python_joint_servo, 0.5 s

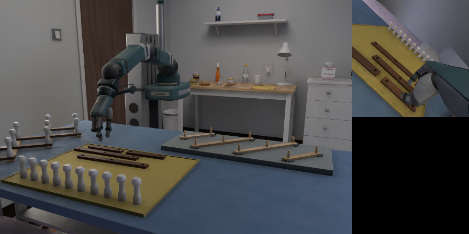R joints 85 70 38 35 6, 154 -792 840, 6 0 -100, 2 -100 0, 15, tips 15 26 124, 15 68 125, 6 44 74. Torso joints 549. Base. Camera 747 -1626 1127, -36 91 -22, 93 36 -1
arm.servo_j([1.475, 1.216, 0.655, 0.619, 0.099])
arm.gripper.move(0.015)
arm.move_thumb(0.015, 0.026, 0.124)
arm.move_index(0.015, 0.068, 0.125)
arm.move_middle(0.006, 0.044, 0.074)
torso.move(0.549)
base.move(0.000, 0.000, 0.000)

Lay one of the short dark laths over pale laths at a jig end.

arm.servo_j([1.476, 1.227, 0.664, 0.598, 0.097])
arm.move_middle(0.006, 0.044, 0.073)
base.move(0.000, 0.000, 0.001)
